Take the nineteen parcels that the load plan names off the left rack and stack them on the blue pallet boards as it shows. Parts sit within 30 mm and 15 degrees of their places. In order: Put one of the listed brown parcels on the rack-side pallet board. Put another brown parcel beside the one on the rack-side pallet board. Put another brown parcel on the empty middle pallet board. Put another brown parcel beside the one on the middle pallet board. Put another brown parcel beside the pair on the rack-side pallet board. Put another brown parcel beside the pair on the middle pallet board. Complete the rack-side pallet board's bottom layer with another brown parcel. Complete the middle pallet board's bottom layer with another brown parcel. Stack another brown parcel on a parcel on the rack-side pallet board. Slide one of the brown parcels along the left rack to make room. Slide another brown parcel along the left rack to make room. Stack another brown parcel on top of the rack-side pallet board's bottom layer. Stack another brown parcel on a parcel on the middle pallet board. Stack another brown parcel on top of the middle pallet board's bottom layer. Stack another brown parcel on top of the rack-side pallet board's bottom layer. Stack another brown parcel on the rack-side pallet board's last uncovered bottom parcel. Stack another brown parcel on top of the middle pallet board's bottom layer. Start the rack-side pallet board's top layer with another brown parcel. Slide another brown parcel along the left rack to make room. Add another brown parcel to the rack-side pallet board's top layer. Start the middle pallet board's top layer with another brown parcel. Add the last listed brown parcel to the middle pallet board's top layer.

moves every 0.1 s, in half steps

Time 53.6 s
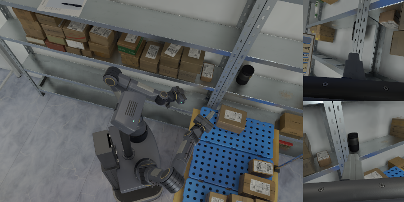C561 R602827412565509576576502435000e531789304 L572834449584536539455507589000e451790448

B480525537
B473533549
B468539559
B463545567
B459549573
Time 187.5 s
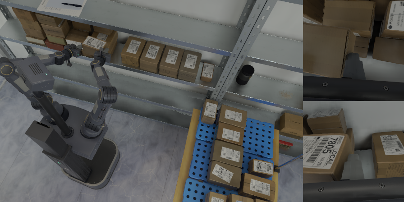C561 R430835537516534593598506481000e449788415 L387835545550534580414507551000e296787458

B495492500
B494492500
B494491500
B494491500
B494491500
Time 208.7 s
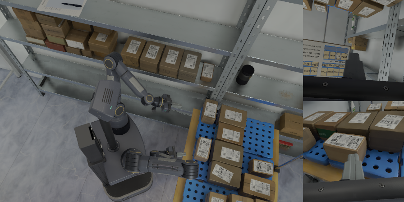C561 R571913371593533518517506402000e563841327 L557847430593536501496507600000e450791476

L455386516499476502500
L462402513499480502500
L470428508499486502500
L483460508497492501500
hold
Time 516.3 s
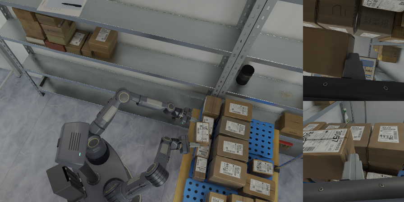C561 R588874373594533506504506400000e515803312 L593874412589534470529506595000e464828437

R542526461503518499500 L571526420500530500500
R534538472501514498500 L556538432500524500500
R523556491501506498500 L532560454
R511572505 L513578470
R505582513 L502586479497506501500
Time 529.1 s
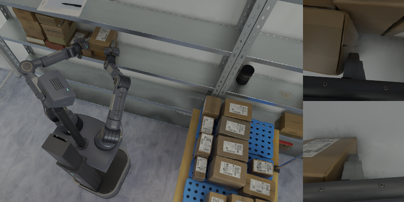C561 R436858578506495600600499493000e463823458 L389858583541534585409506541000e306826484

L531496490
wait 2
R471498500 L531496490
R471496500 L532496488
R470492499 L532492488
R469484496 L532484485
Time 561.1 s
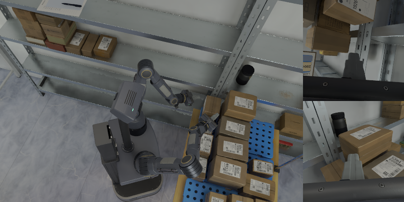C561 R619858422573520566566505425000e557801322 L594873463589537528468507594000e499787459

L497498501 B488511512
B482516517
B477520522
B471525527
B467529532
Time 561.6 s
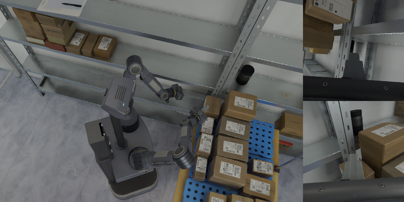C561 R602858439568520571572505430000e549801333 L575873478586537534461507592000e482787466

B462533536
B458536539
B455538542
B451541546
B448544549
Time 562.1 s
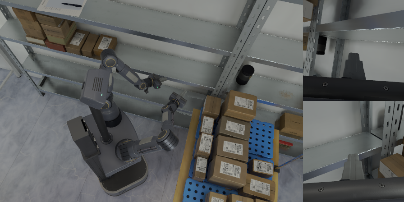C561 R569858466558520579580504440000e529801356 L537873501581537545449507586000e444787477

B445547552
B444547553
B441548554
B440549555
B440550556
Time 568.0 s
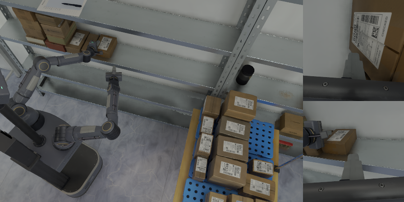C561 R441858516492521598600504507000e449833381 L404871587525531592492595470000e326826494

L496504499
L496510499
L497512498
L497512498
L497510498
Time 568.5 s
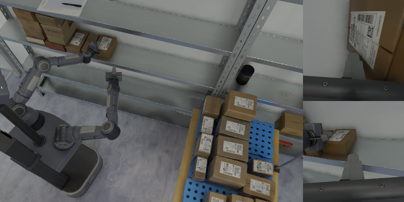C561 R441858516492521598600504507000e449833381 L404873587525530592492595471000e327827494

L497498498
hold
hold
hold
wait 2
L496504499
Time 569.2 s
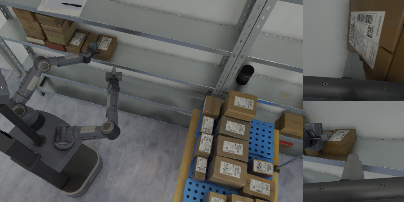C561 R441858516492521598600504507000e449833381 L404873587525531592492595470000e327827494

L498510499
L516510494
L537510489
L552510485
L550510483
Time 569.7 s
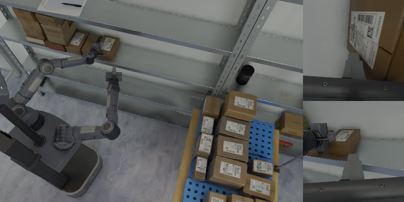C561 R441858516492521598600504507000e449834381 L411873585524530592492595471000e331831493

L547510484
L545506484
L530494489497502501500
L513482495
L499478497
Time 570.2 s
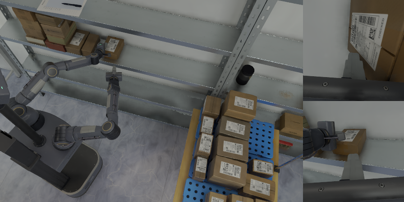C561 R441858516492521598600504507000e449833381 L419871583525531592492595470000e337837491

hold
hold
hold
R473498501 L482496498
R444498503 L463496497
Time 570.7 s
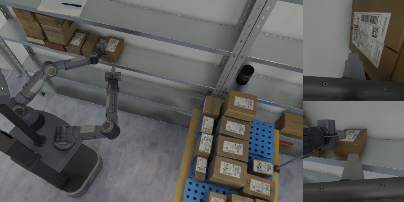C561 R440858516492521598600504507000e448832382 L419870583525531592492595470000e336836491

R408498507 L441492498
R388498511 L426494498
R379498510 L416494496
R393498507 L414496494
R428498502 L405498493
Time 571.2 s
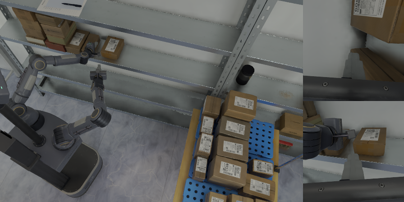C561 R412858519492520598600504507000e437813392 L398869582525531592492595470000e322820492

R467498502 L400502494
L404504502
R496500499 L424506511
L458506522
L486504524
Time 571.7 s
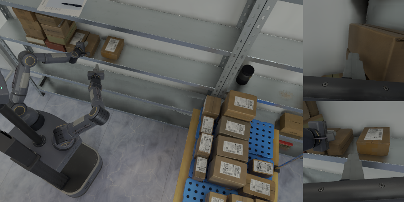C561 R410858519492521598600504507000e435811394 L380870585525531592492595470000e309812493

L501502516
hold
hold
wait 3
R499498497 L499498497
hold
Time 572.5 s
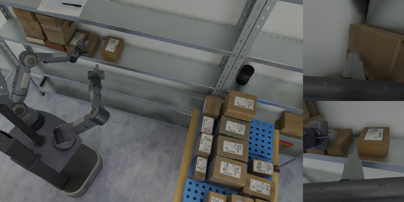C561 R410858519492521598600504507000e435811394 L381871586525531592492595470000e310813494

L499498497
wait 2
L498502499
L498506499
L498510499
L498510499
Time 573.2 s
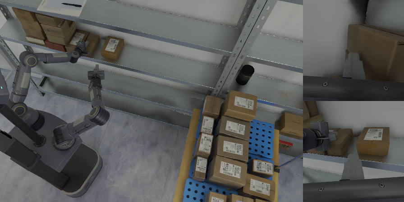C561 R410858519492521598600504507000e435811394 L381872586525531592492595470000e310814494

L497510498
L498498499
hold
hold
L497498498
hold
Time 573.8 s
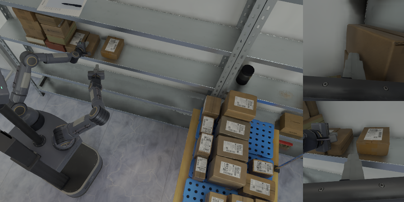C561 R410858519492521598600504507000e435811394 L381873586525531592492595470000e310814494

hold
L497504498
L499508497
L511508495
L523508491
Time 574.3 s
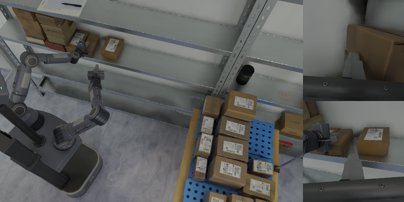C561 R410858519492521598600504507000e435811394 L382873586525530592492595471000e311815495

L534508489
L531506490
L520492492
L506480495
L499478497
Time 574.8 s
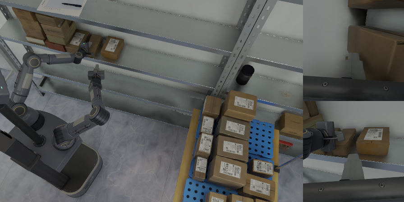C561 R410858519492521598600504507000e435811394 L388871584525531592492595470000e315816494

hold
hold
L498498499
R498498499500500500540 L495498497
R498498499500500500540 L474496489
R497498498500500500540 L446492480
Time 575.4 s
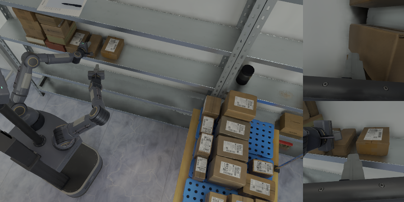C561 R410858519492521598600504507000e435811394 L386870584525531592492595470000e313814493

R497498498500500500540 L413488467
R497498498500500500540 L392486460
R497500501500500500540 L382484453501500503500
R493504507500502500540 L387484452503502507500
R483514522498506499540 L414484448509512523500
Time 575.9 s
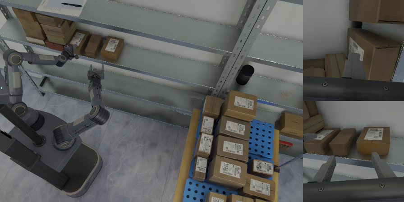C561 R409859520493521598600505507078e435811395 L359866572525530592488595472000e294801486

R471524538497510498534 L442482446515520542500
R462534552494512498500 L465480442520526555500
R458538554494514498500 L473480440523528559500
R458536554494514498500 L476480440523530559500
R458536554492514497500 L477480438523530562500
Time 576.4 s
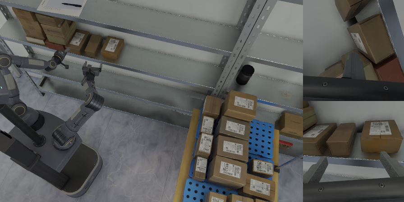C561 R400868534504525597600503495105e426809415 L350861558534528590440580498000e284792475

R460536555492514497500 L476480440523530562500
R460538555494514498500 L477480438523530562500
R458538554494514498500 L476482440523530559500
R457538555493514500500e440520577 L477482438523530562500
R458536554493514500500 L476482440521530561500
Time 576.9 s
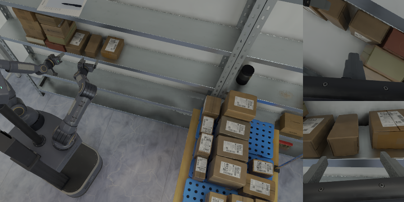C561 R390878549516532594599501483105e413813436 L344857542542530586411535531000e273786461

R461536553494512498500 L476482440523530559500
R468530543496510499500 L479486449519524550500
R477520530497508501500 L486490464514518536500
R487510515 L496494478508510520500
L498496492
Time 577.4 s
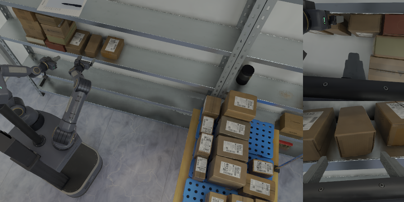C561 R383884558522534591597500476105e402819448 L340855533545534582412501548000e262785451

hold
hold
L499498497
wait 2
R502496497
hold
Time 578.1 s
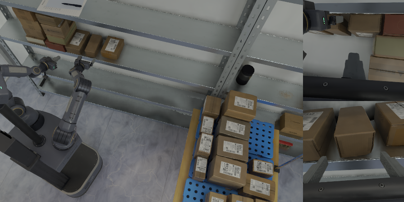C561 R383884557522534591597500476105e402819448 L340855533545534583412501548000e262785451

hold
hold
R508500513500498500500
R513502531500496500500
R517504546
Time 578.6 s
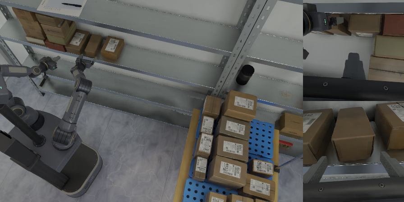C561 R385884560521534592597500478105e403820449 L340855533545534583412501548000e262785451

R515506552500498500500
R513504555
R512502554
R509502547
R510502536501500498500
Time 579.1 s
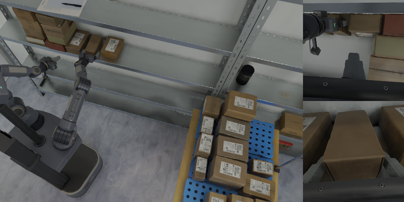C561 R389886576520535592598500478105e399828455 L340855533545534583412501548000e262785451

R506500519
hold
hold
R499498497
R499498497500500500494
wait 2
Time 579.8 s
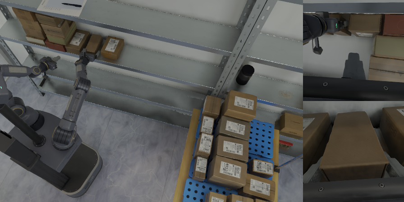C561 R389886577520534592598500479101e398830457 L340855533545534583412501548000e262785451

R501498498500500500494
hold
R499498497500500500494
hold
R499498497500500500494
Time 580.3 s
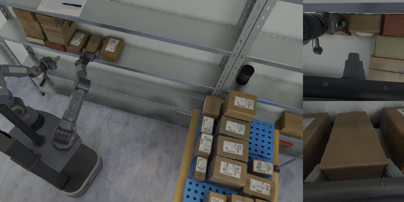C561 R389886577520535592598500479089e398830457 L340855533545534583412501548000e262785451

hold
R499498497502500501494
hold
R502498497500500500494
hold
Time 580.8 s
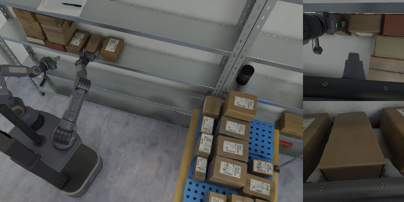C561 R389886577520534592598500479084e398830457 L340855533545534583412501548000e262785451

hold
R499498497
hold
R499494497
R501488496
R496480481
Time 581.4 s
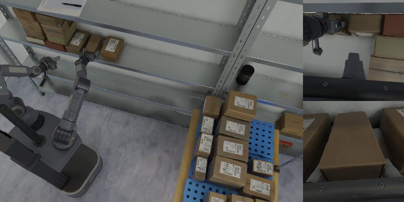C561 R389885577520535592598500479083e398829456 L340855533545534583412501548000e262785451

R489476459
R483478430e517454465
R476484408e521448459
R472490396e522450454
R473492391e522454454
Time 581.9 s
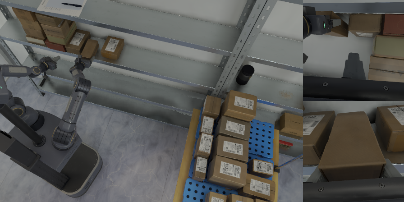C561 R383882556520535592598500479083e402818447 L340855533545534583412501548000e262785451

R473494391e516458455
R471492390e511458456
R470494392e505462457
R471492390e501464460
R473494401
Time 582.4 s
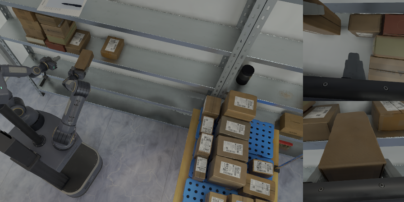C561 R376880529520534592598500479083e405807436 L340855533545534583412501548000e262786451

R480494423
R488496450
R493496475
hold
hold
hold
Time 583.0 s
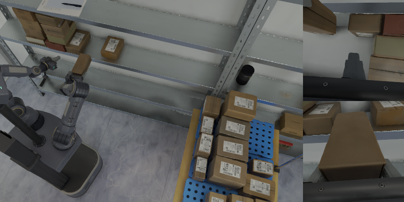C561 R374880520520535592598500479083e404804432 L340855533545534583412501548000e262786451

hold
B500499499
B500492491
B500479475
B500464457
B499451442
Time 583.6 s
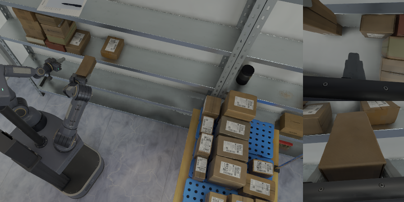C561 R382880516524535590597499474083e413804423 L350855530549534580414501552000e273785451

B498443434
B498442433
B498445435
B499453444
B499465458
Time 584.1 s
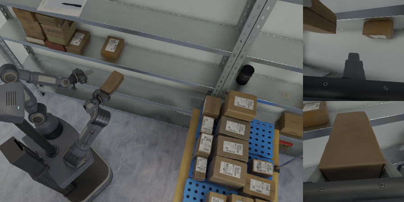C561 R433880482544535583588500453083e440804385 L404854503566534567428501570000e309786445

B500480476
R495498504501500498500 B502494490
B509500491
B520501483
B531500471
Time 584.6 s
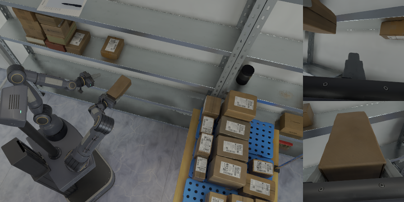C561 R446880472550534579585499447083e446804378 L418854495571534562434501575000e320786446

B541499462
B550498453
R500498500 B556498447
B563498440
B567497437
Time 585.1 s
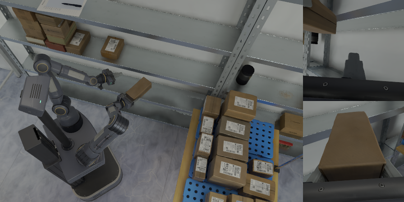C561 R485880470564535569574500432083e467804378 L462855498581534548448501586000e354786466

B571497434
B570497434
B571497433
B569496434
B565497438
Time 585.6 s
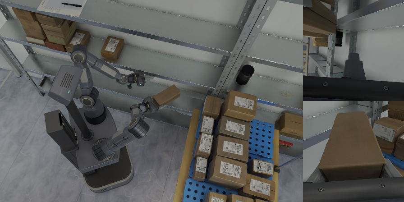C561 R533880458578535552556500417083e494804372 L518855490590534528470501595000e405786484

B559498444
B552498451
B543499460
B534499468
B524500477
